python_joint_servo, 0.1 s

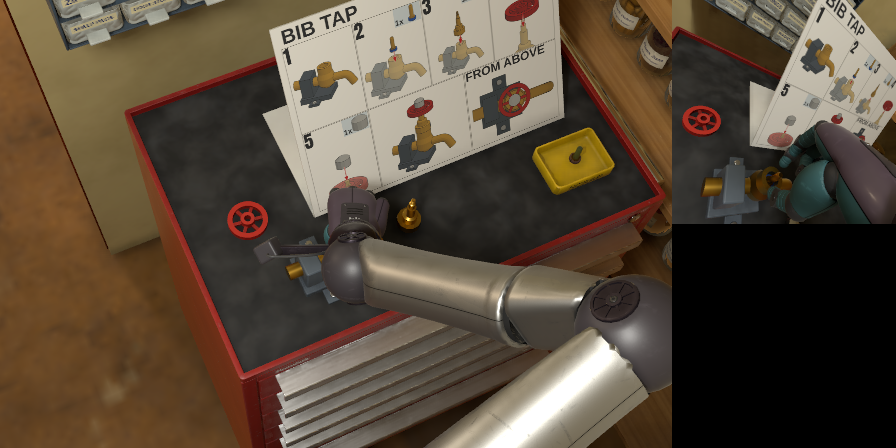R joints 62 74 53 113 34 -42 -79, 539 -126 92, 7 -2 -100, 97 -24 8, 14, tips 15 26 125, 15 68 125, 7 43 69, -10 41 61, -22 40 56. Torso joints 963. Base. Camera 1 29 1300, 42 -11 -90, -19 -98 4
arm.servo_j([1.083, 1.289, 0.921, 1.971, 0.594, -0.728, -1.378])
arm.gripper.move(0.014)
arm.move_thumb(0.015, 0.026, 0.125)
arm.move_index(0.015, 0.068, 0.125)
arm.move_middle(0.007, 0.043, 0.069)
arm.move_ring(-0.010, 0.041, 0.061)
arm.move_little(-0.022, 0.040, 0.056)
torso.move(0.963)
base.move(0.000, 0.000, 0.000)

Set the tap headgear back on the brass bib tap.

arm.servo_j([1.082, 1.281, 0.924, 1.974, 0.602, -0.727, -1.379])
arm.move_middle(0.006, 0.044, 0.072)
arm.move_ring(-0.010, 0.041, 0.064)
arm.move_little(-0.021, 0.040, 0.058)
